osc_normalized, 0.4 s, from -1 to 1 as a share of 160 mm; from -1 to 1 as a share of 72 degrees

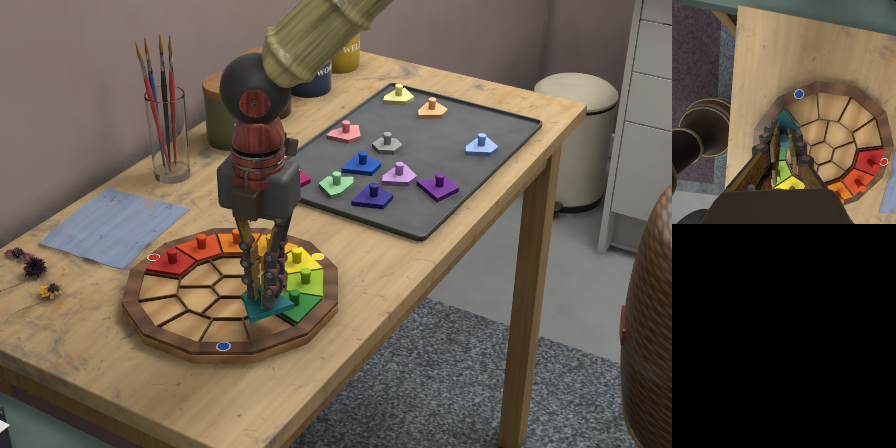R 670 168 931, 1 0 -100, 99 -13 1, 12. Base. Camera 339 1233 1721, 18 -83 -53, -98 -21 0

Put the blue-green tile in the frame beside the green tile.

[-0.003, -0.011, 0.001, 0.000, 0.000, 0.000, 1.00, 0.000, 0.000, 0.000]
